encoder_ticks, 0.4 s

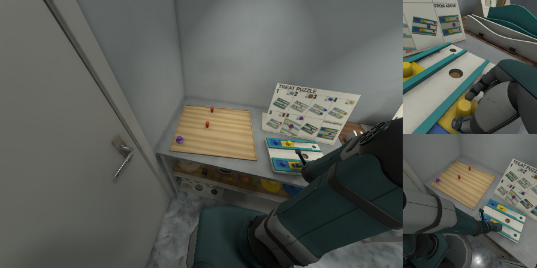R joints 42 11 145 -23 44, 406 -265 53, 48 13 -87, 25 -97 -1, 18, tips 15 24 125, 15 70 126, 7 43 73. Torso joints 530. Base. Camera 17 183 678, 64 9 -76, 14 -99 0
2526,2178,3703,1791,2551,18,15,24,125,15,70,126,7,43,73,530,0,0,2048

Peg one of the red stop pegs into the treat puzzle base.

2463,2114,3676,1898,2517,17,15,24,125,15,69,126,7,43,74,530,0,0,2048
